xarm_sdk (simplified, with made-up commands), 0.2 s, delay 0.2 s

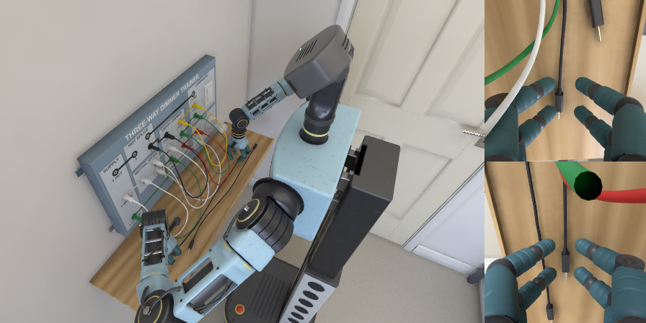R 381 -296 46, -1 0 -100, 100 0 -1, 20, tips 19 -18 131, 19 18 131, -19 18 131, -19 -18 131. L 387 241 48, 0 0 -100, -100 8 0, 20, tips 19 18 131, 19 -18 131, -19 -18 131, -19 18 131. Base. Camera 2 545 1016, 26 -62 -74, -90 -43 5
right.set_servo_cartesian([381.0, -296.0, 46.4, -179.7, 0.1, 90.0])
right.set_gripper_position(149)
right.move_thumb(18.6, -18.0, 130.7)
right.move_index(18.6, 17.8, 131.1)
right.move_middle(-18.6, 17.9, 131.3)
right.move_ring(-18.6, -18.2, 131.2)
left.set_servo_cartesian([386.6, 241.5, 47.6, 179.8, -0.1, -94.3])
left.set_gripper_position(152)
left.move_thumb(18.7, 18.0, 131.1)
left.move_index(18.6, -18.1, 130.8)
left.move_middle(-18.6, -18.2, 131.2)
left.move_ring(-18.6, 18.5, 131.2)
base.move(0.0, 0.0, 0.0)

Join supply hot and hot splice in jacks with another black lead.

right.set_servo_cartesian([381.5, -296.6, 46.7, -179.8, 0.1, 90.1])
right.set_gripper_position(151)
right.move_thumb(18.6, -17.9, 130.7)
right.move_index(18.6, 17.9, 131.5)
right.move_middle(-18.6, 18.5, 131.0)
right.move_ring(-18.6, -18.1, 131.2)
left.set_servo_cartesian([388.2, 241.9, 46.6, 179.8, -0.2, -94.4])
left.set_gripper_position(154)
left.move_index(18.6, -18.2, 130.2)
left.move_middle(-18.6, -18.1, 131.2)
left.move_ring(-18.6, 18.7, 131.5)
base.move(-0.1, 0.0, 0.0)
